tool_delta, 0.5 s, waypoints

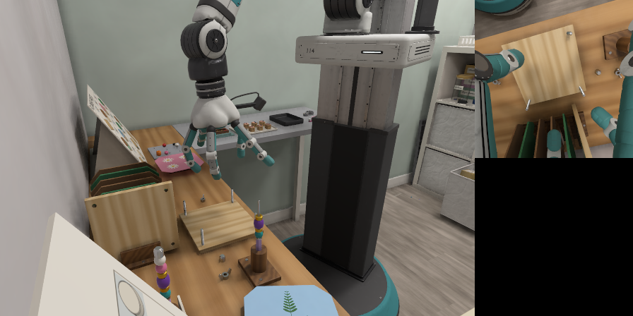R -41 268 621, 9 100 0, -69 6 -72, 97, tips 0 -61 147, 109 -35 133, 32 44 147, -31 44 147, -113 -36 129. Camera 444, -1 38 92, 100 2 0

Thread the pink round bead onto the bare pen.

R373457516497496476461t500518500i503499497m487482500r513481500l500500500
